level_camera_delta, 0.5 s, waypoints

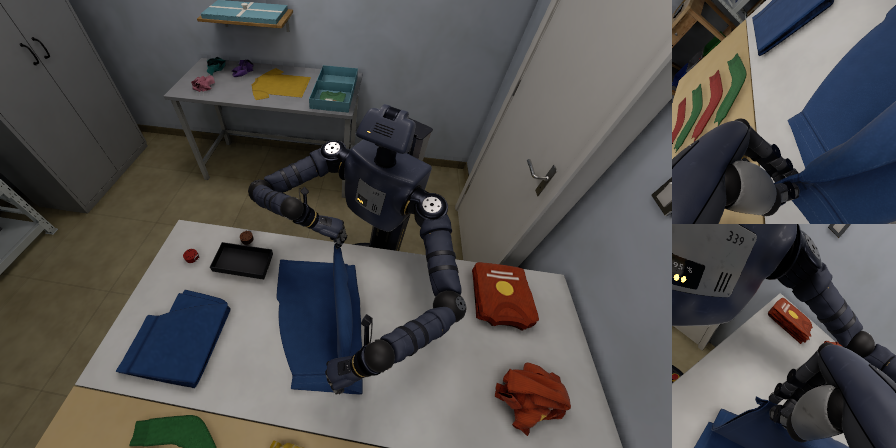R 20 892 651, 23 97 -2, 97 -23 -7, 0, tips 15 38 124, 22 51 126, 2 49 125, -12 47 122, -28 49 109. L 33 982 224, 11 99 -3, 99 -10 6, 1, tips 14 -36 125, 21 -52 126, 5 -52 126, -12 -47 122, -27 -49 109. Base. Camera 1908, 1 78 63, 100 -2 0

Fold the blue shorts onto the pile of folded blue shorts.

R438528504499500492500t505533483i496479489m502491495r500501500l500500500 L466513502497502489499t506461480i498520490m500510495r500499500l500500500 B500500500
